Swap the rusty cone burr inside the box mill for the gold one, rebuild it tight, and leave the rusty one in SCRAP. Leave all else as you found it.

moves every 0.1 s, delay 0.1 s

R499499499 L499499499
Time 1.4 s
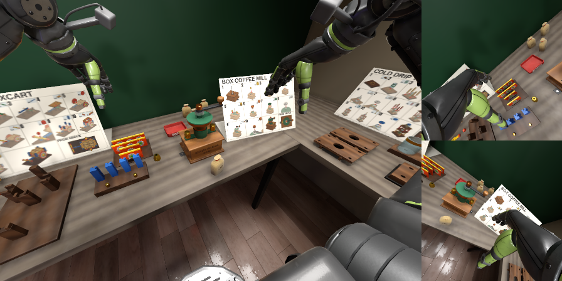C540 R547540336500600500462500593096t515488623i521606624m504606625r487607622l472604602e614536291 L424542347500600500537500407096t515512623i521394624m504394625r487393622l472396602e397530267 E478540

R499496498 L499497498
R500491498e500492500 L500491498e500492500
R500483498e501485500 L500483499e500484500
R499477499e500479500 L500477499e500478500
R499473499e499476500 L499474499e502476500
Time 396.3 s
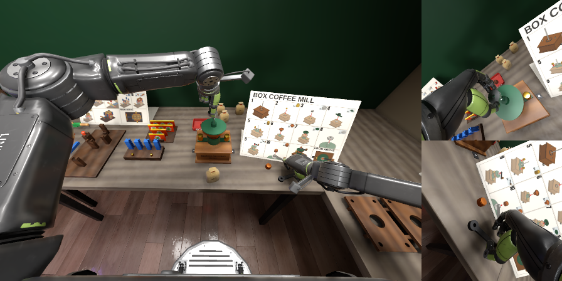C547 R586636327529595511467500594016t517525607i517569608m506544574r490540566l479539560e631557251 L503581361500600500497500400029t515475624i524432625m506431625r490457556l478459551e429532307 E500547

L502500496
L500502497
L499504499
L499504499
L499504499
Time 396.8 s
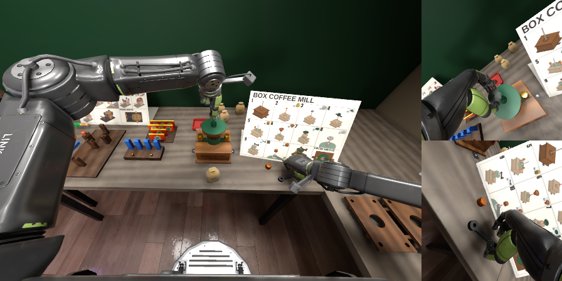C547 R586636327529595511467500594016t517525607i517569608m506544574r490540566l479539560e631557251 L504582360500600500497500400029t515475624i524432625m506431625r490457556l478459551e430532308 E500547

L499504499
L499504499
L499504499
L499504499e501499500
L499504499
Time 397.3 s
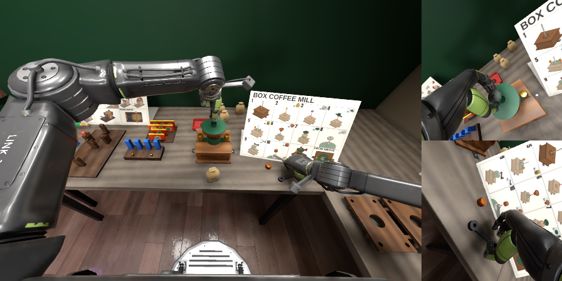C547 R586636327529595511467500594016t517525607i517569608m506544574r490540566l479539560e631557251 L504586360500600500497500400029t515475624i524432625m506431625r490457556l478459551e430533308 E500547

L499503499
L499505499
L499505499
L499504499
L499503499
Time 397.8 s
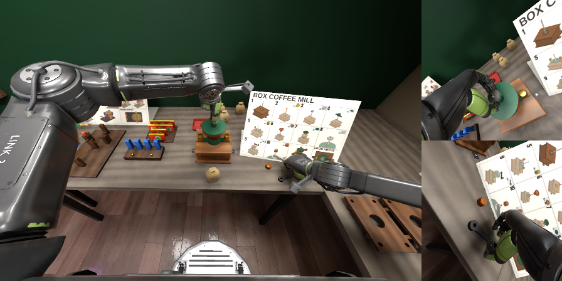C547 R586636327529595511467500594016t517525607i517569608m506544574r490540566l479539560e631557251 L504588360500600500497500400029t515475624i524432625m506431625r490457556l478459551e430534308 E500547

L499504499
L499504499
L499504499
L499503499
hold
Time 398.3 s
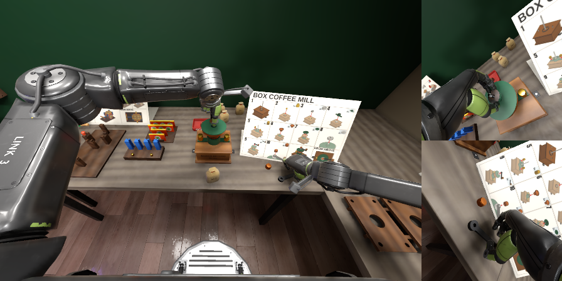C547 R586636327529595511467500594016t517525607i517569608m506544574r490540566l479539560e631557251 L504591360500600500497500400028t515475624i524432625m506431625r490457556l478459551e430536309 E500547

hold
R500493500
R500489500500500499500
R499497499
R499507498
R500507498
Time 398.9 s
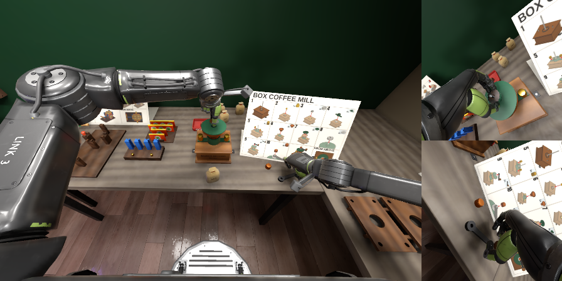C547 R586635327530595511467500594016t517525607i517569608m506544574r490540566l479539560e631557251 L504591360500600500497500400028t515475624i524432625m506431625r490457556l478459551e430536309 E500547

hold
hold
hold
R499500500
R499502500500501500500
R499504500500502500500
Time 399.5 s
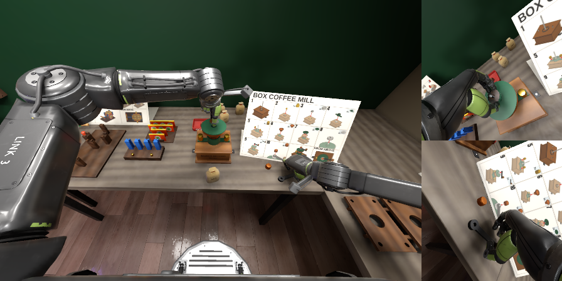C547 R587637327530595510467500594016t517525607i517569608m506544574r490540566l479539560e631557252 L504591360500600500497500400028t515475624i524432625m506431625r490457556l478459551e430536309 E500547

R499504499500502499500
R499504499 Lm501508497
R499504499
R500503499
R500503499
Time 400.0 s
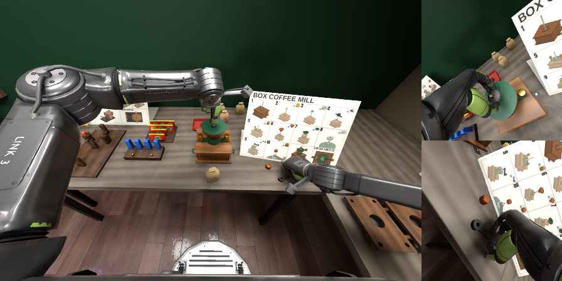C547 R587640327531595510469500595016t517525607i517569608m506544574r490540566l479539560e630558253 L504591360500600500497500400028t515475624i524432625m507431624r490457556l478459551e430536309 E500547

R499503499
R499503500500500500500
R499503500
R499504499
R499499499 L499499499
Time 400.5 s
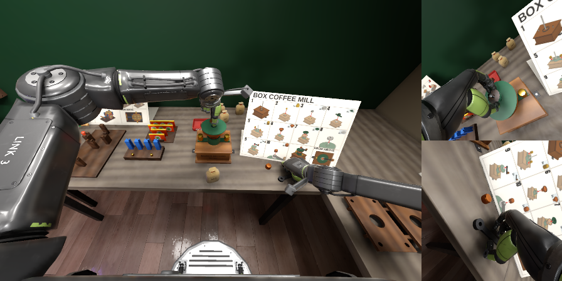C547 R587642327531595510469500595016t517525606i517568607m506544574r490540566l479539560e630558254 L504591360500600500498500400029t515475624i524432625m507431624r490457556l478459551e430536309 E500547

Rt501500500
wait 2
Ri500501501
hold
Rt500502500i500498501
Rt500505500i500496501
Ri500495500
Ri501495500
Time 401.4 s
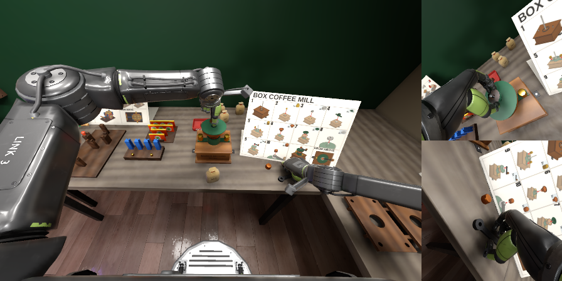C547 R587641327530595510469500595013t517527606i517567608m506544574r490540566l479539560e630558254 L504591360500600500497500400029t515475624i524432625m507431624r490457556l478459551e430536309 E500547

Rt500498500i501495500
Rt500497500i501495500
Rt500497500i500495500
Ri500495500
Ri500496501
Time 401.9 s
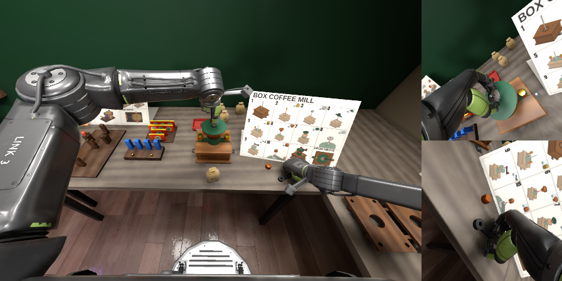C547 R587641327530595510469500595010t517527606i518559607m506544574r490540566l479539560e630558254 L504591360500600500497500400029t515475624i524432625m507431624r490457556l478459551e430536309 E500547

Ri501496501
Ri501495500 Lt502484496
R500500498t500503499i500498499m500500499r500500499l500500499
Rt501509497i501494496m500500497r500500497l500500497
Rt501515494i502490492l501500497
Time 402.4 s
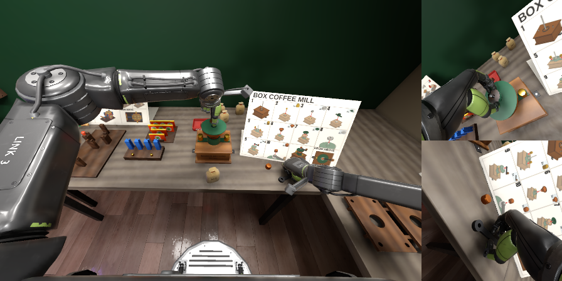C547 R587641327530595510469500595007t517527606i519554608m506544574r490540566l479539560e630558254 L504591360500600500497500400029t515475624i524432625m507431624r490457556l478459551e430536309 E500547

Ri502489492m500500497r500500497
Rt501513493i503486490m500500497r500500497l501501497
Rm500500497
Ri502485490m500500497r500500497
Rm500500497r500500497l500500498
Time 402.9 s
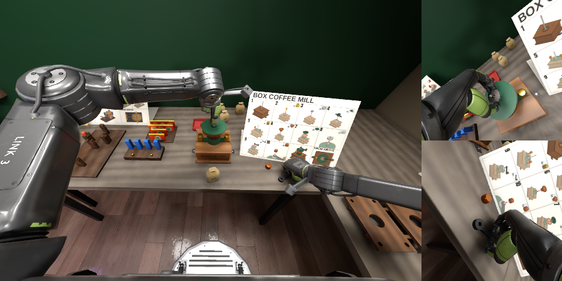C547 R587641327530595510469500595003t518532607i519557608m506544569r490540561l479540555e630558254 L504591360500600500497500400029t515475624i524432625m507431624r490457556l478459551e430536309 E500547

hold
Rm500500497r500501497l500500498
hold
Rm500500497l500501498
Lt502486497i498507499m499507498
R499493500m500501498r499501499 Lt501494499i499503499m500503499
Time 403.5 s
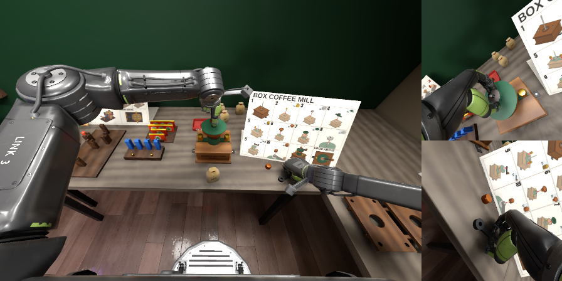C547 R587641327530595510469500595003t517532607i518557608m506544564r490541557l479541552e630558254 L504591360500600500497500400029t515475624i524432625m507431624r490457556l478459551e430536309 E500547

R499485500 L499498499t500501500i500499500m500499500
R495475503t500508494i503486491l500501499 L499493499t500502500i501497500m501497500
R488468505t499504496i502489493r500501499 L499486499t500504500i500495500m500495500
R479463510t499506495i503488492 L496477498t500508500i500491500m500492500r500501502l500501502
R470462515t499507494i503487491r500501499 L493471497t500507500r500502506l500502505
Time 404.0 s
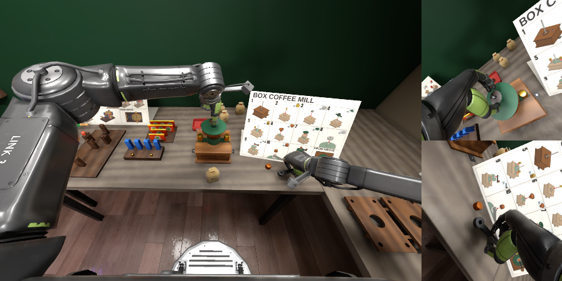C547 R583631328530595510469500595004t519532607i518557608m506545562r490542556l478542551e630556253 L504587360500600500497500400036t515479624i524428625m507427624r490457556l478459551e430535308 E500547

R464462518t499509493i503485490r500501500 L483470494m500496501r500502504l500501504
R461463519500501500500t500511493i504484489e484483539 L470472491r500503504l501501506
R460464519t499511492e479480541 L459474487r500502504
R460465520500501499500 L453478485l501501504
R460467520 L451483484l500500502e458495478
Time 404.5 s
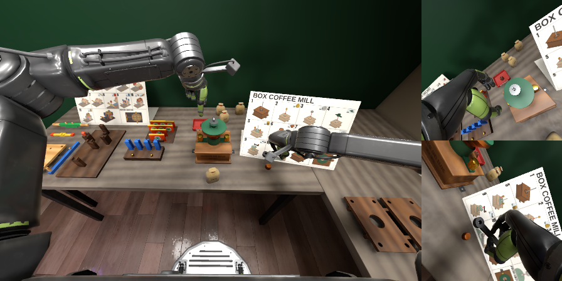C547 R564611338531595509470500595003t518533607i518557608m506545562r490543556l478542550e623549271 L490573356500600501497501400048t515485624i524422625m507422625r490461563l479461558e418528303 E500547

R459467521 L451485484r500500502e459497476
R459468521 L451487484e459501474
R459469521 L450488484r500499501e461504472
R458471521 L450490484r500499501e462507470
R457471521500501500500 L450490484e465509469
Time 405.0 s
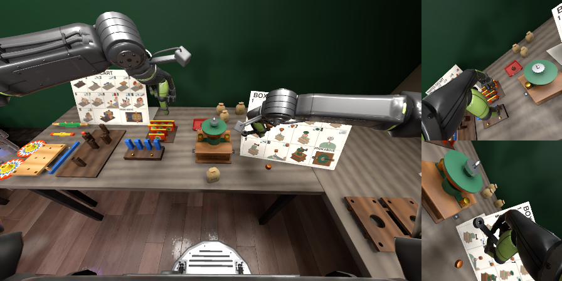C547 R542595350531595509470501595003t518533607i518557608m506545562r490543556l478542550e607539290 L463565348500600501497501400048t515485624i524422625m507422625r490460565l479461560e396528289 E500547

R457472522 L450491484e467511467
R457475522501500500500 L450492484e470513466
R461481519 L453493485e475512467
R468488516 L458494486
R479498511 L469495489
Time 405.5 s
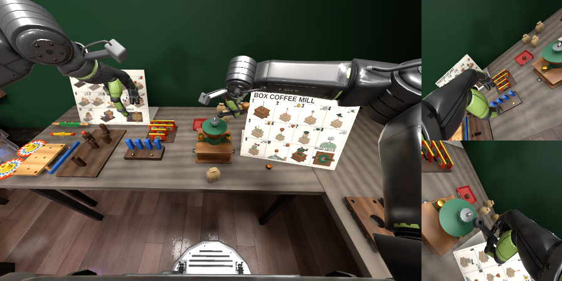C547 R520582362532594508471501596003t518533607i518557608m506545562r490543556l478542550e585531302 L436561340500600501497501400048t515485624i524422625m507422625r490460566l479461560e379534271 E500547

R490506506 L480496492
R498507502 L490497495
hold
hold
hold
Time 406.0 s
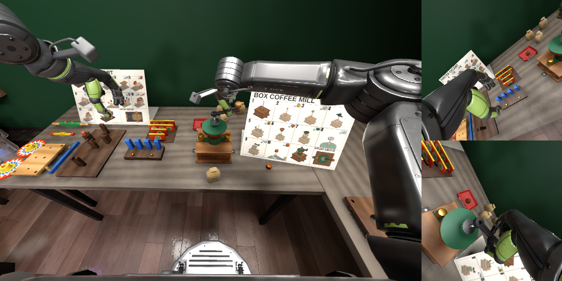C547 R515584365532594509471501596003t518533607i518557608m506545562r490543556l478542550e578532305 L428560338500600500497500400048t515485624i524422625m507422625r490460566l479461560e374537263 E500547

L500499499
R501499499
hold
R503499499 L502499499
R503499499t498511492i504483488
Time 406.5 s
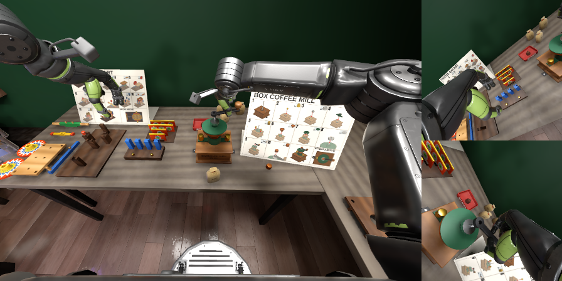C547 R515585365532594509471501596003t518533607i518557608m506545562r490543556l478542550e578532305 L428560338500600500497500400048t515485624i524422625m507422625r490460566l479461560e374537263 E500547

hold
hold
hold
R501500498
R502501498
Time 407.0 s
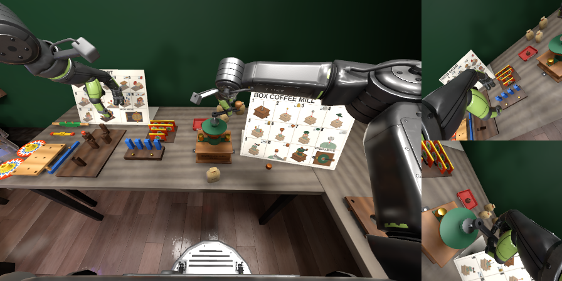C547 R515585365532594509471501596003t517533607i518557608m506545562r490543556l478542550e578533305 L428560338500600500497500400048t515485624i524422625m507422625r490460566l479461560e374537263 E500547

R502502499
R501502499
R501502499
R501502498
R501503498
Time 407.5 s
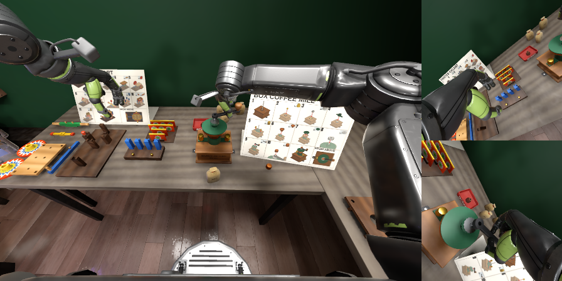C547 R516586365531594509471501596003t517533607i518557608m506545562r490543556l478542550e579533305 L428560338500600500497500400048t515485624i524422625m507422625r490460566l479461560e374537263 E500547

R501502499
R501501499
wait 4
R501498499
hold
hold
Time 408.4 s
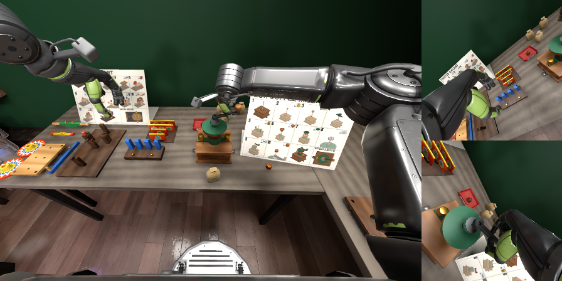C547 R516588365532594509471501596003t517533607i518557608m506545562r490543556l478542550e579534305 L428560338500600500497500400048t515485624i524422625m507422625r490460566l479461560e374537263 E500547

hold
R501500499
R501501499
R501502499
R501502499
hold
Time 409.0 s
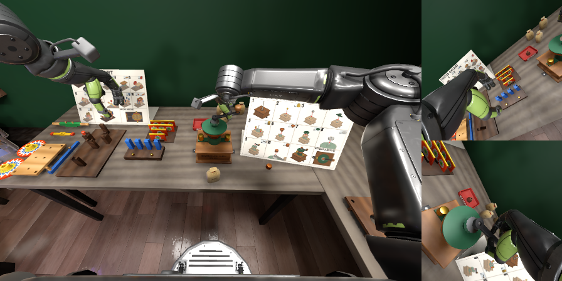C547 R516589365532594509471501596003t517533607i518557608m506545562r490543556l478542550e579534305 L428560338500600500497500400048t515485624i524422625m507422625r490460566l479461560e374537263 E500547

R500499500
R500499499
R500499498
R500499497
R501499498
